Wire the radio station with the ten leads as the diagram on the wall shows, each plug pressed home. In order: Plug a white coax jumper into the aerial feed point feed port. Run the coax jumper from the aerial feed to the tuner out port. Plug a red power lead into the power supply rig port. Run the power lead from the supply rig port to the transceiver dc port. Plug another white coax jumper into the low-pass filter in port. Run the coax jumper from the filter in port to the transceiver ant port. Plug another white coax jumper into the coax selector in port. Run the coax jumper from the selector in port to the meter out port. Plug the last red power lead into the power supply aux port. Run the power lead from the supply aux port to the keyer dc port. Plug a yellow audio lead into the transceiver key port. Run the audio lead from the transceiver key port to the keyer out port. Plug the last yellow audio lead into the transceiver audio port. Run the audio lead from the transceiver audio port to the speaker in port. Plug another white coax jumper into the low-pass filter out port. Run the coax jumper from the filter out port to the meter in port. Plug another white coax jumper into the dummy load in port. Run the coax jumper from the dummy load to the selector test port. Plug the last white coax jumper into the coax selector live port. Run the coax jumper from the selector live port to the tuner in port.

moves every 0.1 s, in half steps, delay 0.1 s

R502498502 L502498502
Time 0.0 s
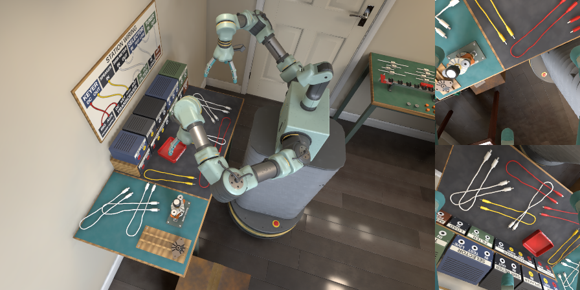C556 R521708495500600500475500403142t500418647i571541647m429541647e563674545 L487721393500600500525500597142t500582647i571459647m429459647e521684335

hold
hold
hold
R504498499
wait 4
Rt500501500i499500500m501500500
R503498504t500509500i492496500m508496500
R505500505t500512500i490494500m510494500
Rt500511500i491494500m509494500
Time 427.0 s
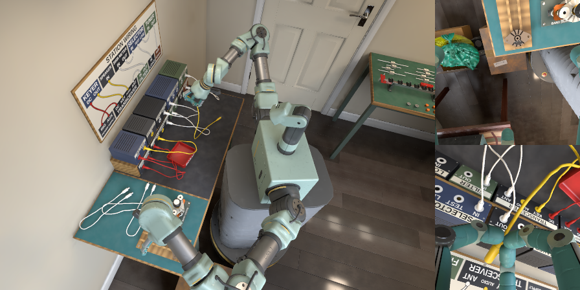C556 R482742471458589515464499407002t500487633i502502633m491505632e554669511 L472720305500600500496500600142t500582647i571459647m429459647e521684260

R450638435489498472500
R450636440489500474500
R448632448491500478500e354544447
R447624459493500481500e371564454
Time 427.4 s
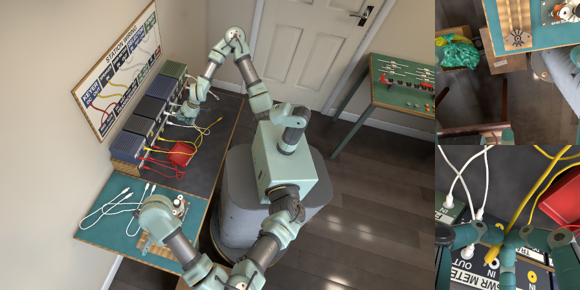C556 R473769459475596509464499407002t500487633i502502633m491505632e527671501 L471720305500600500496500600142t500582647i571459647m429459647e521684260

R443614475493498486500e393570464
R442596491e419566471
R443580506
R450560511498500501500
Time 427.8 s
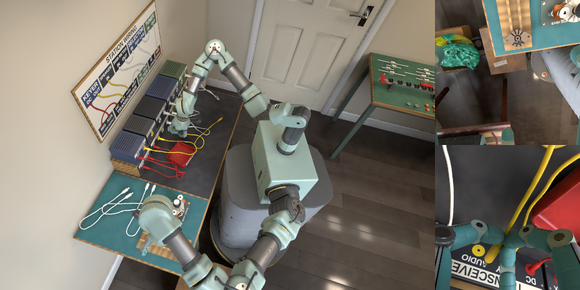C556 R464785457480598507465499406002t500487633i502502633m491505632e512682495 L471720305500600500496500600142t500582647i571459647m429459647e521684260

R460542513
R471522510t500506496i492494494
R483510506t500505497i494495495m504498497
hold
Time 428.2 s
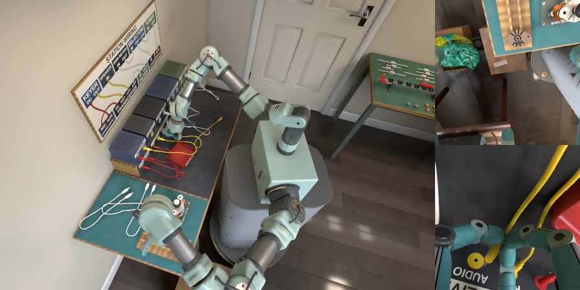C556 R458791459480598506465499406002t500487633i502502633m491505632e508687494 L472720305500600500496500600142t500582647i571459647m429459647e521684260

hold
R500498500
hold
hold
hold
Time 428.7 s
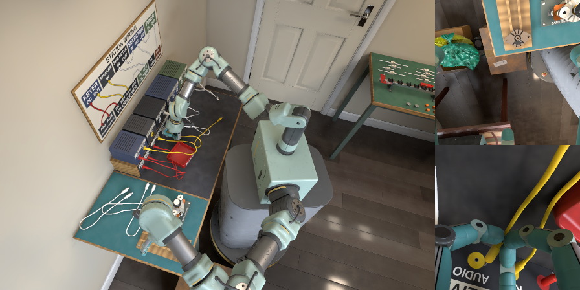C556 R457791459480598506465499406002t500487633i502502633m491506632e508687494 L472720305500600500496500600142t500582647i571459647m429459647e521684260

hold
hold
R503496501
hold
R504498503
R503498501
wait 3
R504498503
R503500505502500499500
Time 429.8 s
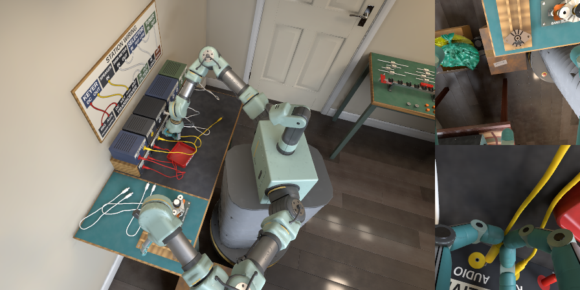C556 R458791459480598506465499406002t500487633i502502633m491506632e508687494 L472720305500600500496500600142t500582647i571459647m429459647e521684260

R503502510
R504502512
R504504512
R501502511
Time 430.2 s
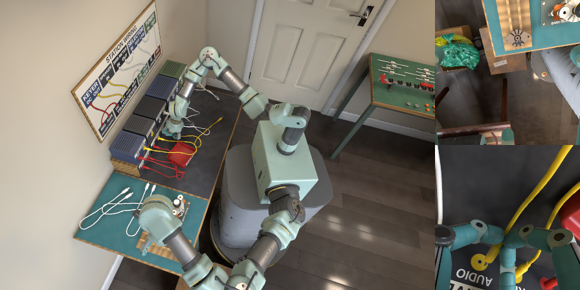C556 R458792461480598507465500406002t500487633i502502633m491506632e508688495 L472720305500600500496500600142t500582647i571459647m429459647e521684260

R497504508
R496502504
R493504504
R491502500
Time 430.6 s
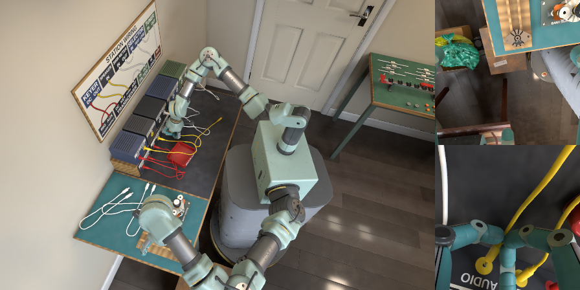C556 R457793463480598507465499406002t500487633i502502633m491506632e508689495 L472720305500600500496500600142t500582647i571459647m429459647e521684260

R489504501
R491502500
R494500501
R495494503
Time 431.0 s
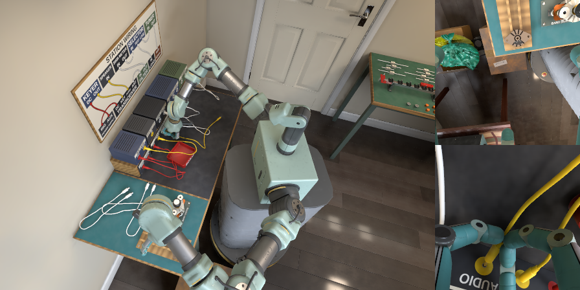C556 R455794463480598507465499406002t500487633i502502633m491506632e507690494 L472720305500600500496500600142t500582647i571459647m429459647e521684260

R496490502501500502500
R499486503502500504500
R499488503504500513500
R499492503507498523500t500506496i493495494m505497496e507504510
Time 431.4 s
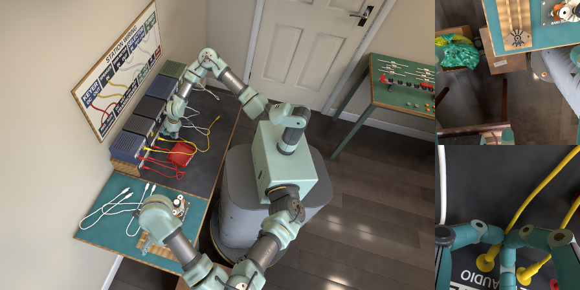C556 R454792463479598507465500406002t500487633i502502633m491506632e508689494 L472720305500600500496500600142t500582647i571459647m429459647e521684260

R498496501511498530500t500505497i494495495m505497497e507512514
R498496501512498534500
R496496500512498534500m504498497
R494496501510498529500
